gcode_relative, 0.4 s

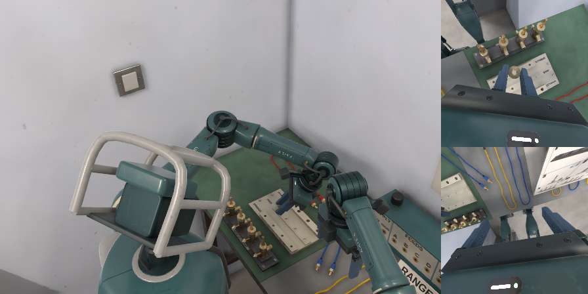R 413 -51 268, 0 0 -100, 0 -100 0, 110. L 429 235 133, -49 29 -82, 51 86 0, 25. Base. Camera -5 -517 1096, 26 73 -64, 92 -39 -8

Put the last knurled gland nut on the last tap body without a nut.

T2 G91 G1 X-67.1 Y-41.5 Z3.2 A-0.1 B0.1 C23.0 S13.8
